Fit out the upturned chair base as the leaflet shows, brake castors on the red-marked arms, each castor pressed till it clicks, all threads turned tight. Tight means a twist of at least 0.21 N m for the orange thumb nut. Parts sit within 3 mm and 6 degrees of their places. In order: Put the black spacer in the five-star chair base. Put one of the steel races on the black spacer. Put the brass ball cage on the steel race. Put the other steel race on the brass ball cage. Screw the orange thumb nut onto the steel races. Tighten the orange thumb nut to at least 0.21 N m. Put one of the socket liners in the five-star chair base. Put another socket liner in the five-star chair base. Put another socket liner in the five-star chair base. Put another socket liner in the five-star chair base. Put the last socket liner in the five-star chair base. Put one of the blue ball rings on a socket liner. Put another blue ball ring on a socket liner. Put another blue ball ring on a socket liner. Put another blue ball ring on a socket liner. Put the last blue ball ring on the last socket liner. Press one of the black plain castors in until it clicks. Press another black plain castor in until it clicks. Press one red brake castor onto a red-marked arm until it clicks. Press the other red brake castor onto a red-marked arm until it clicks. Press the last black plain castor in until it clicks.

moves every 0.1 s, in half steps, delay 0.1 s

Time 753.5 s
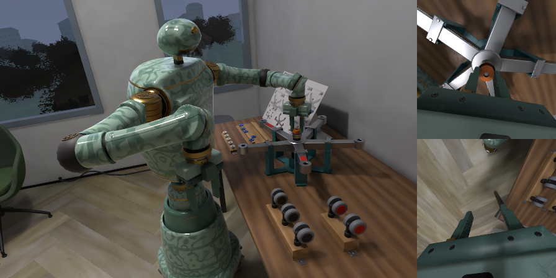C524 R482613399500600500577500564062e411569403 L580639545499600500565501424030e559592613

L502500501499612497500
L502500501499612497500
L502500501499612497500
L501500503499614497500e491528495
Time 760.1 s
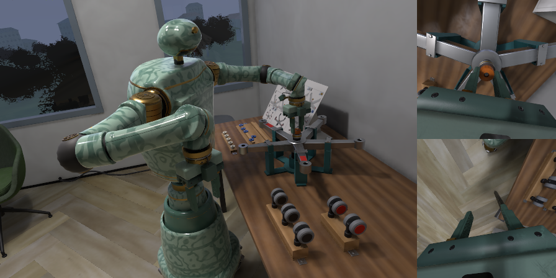C524 R482613399500600500577500564062e411570403 L580640545499600500599501512030e560587614

L501500503501614498500
L501500503501614498500e495524497
L501500503501614498500
L502500501499614497500
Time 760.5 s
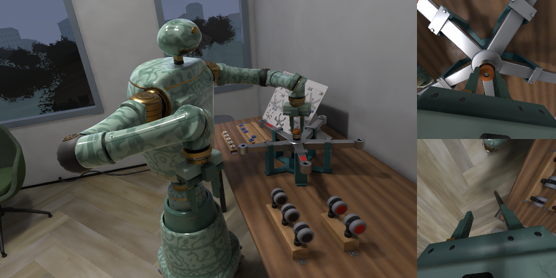C524 R482613399500600500577500564062e411570403 L580640545499600500582501443030e560590614

L502500501499614497500
L502500501499614497500
L502500501499614497500
L502500501499616497500e491528495
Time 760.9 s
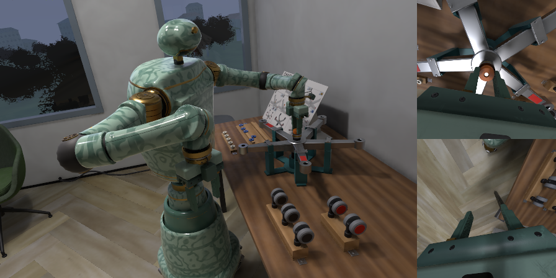C524 R482613399500600500577500564062e411570403 L580640545499600500513500401030e559594613

L502500501499614497500
L502500501499614497500
L502500501499614497500
L501500503501616498500e489530491
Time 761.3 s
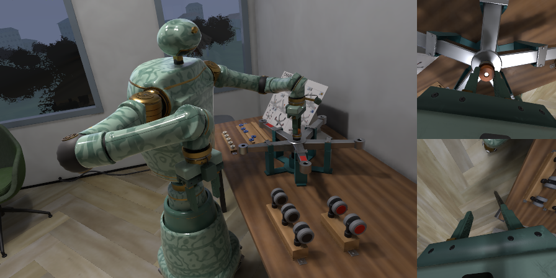C524 R482613400500600500577500564062e411570403 L580640545499600500428500430030e557600611

L501500503501614498500
L502500501501614498500
L502500501501606498513
L502500501501568498500
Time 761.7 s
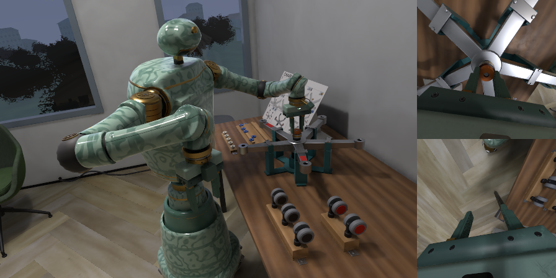C524 R482613399500600500577500564062e411569403 L580640545499600500400499496030e555605609

L500500500499526497500
hold
L497498501500492500500
L499498502500454500500e505492503
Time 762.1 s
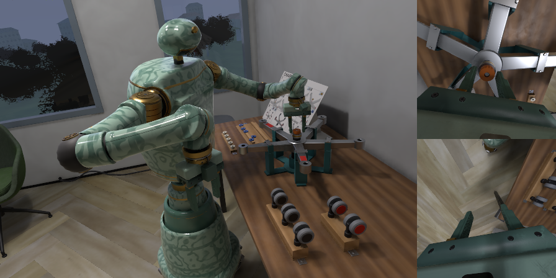C524 R482613400500600500577500564062e411569403 L580640545500600500401500516043e555607609

L500500500499412502500
L500500500499390502500
L500498500500384500500
L499498502498386499500e505476510
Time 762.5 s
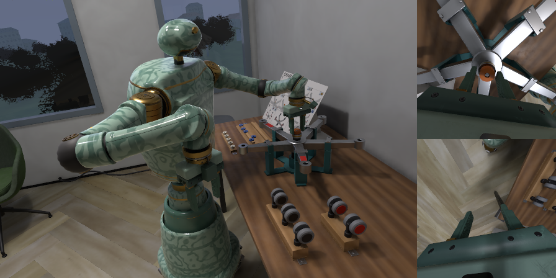C524 R482613400500600500577500564062e411570403 L581640545500600500411500455043e556603610

L497498501497386501500
L498498499497386501500
L500498500500384500500
L500498500500386500500
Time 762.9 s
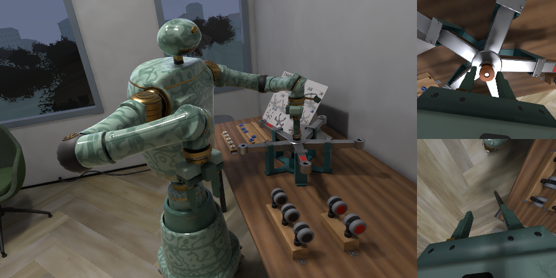C524 R482613400500600500577500564062e411569403 L580640545500600500473500404043e558598612

L499498502499386502500e504484505
L499498502497386501500
L500500500500386500500
L500500500500386500500
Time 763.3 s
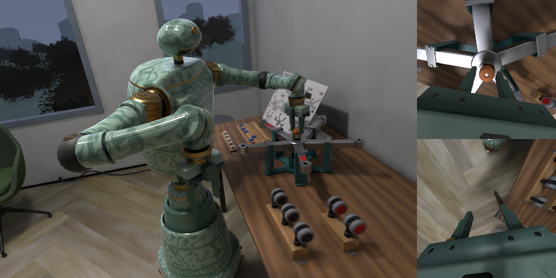C524 R482613400500600500577500564062e411570403 L580640545500600500553500415043e559594613

L498500499499384502500
L499498502497386501500
L499498502498386499500
L500498500500386500500
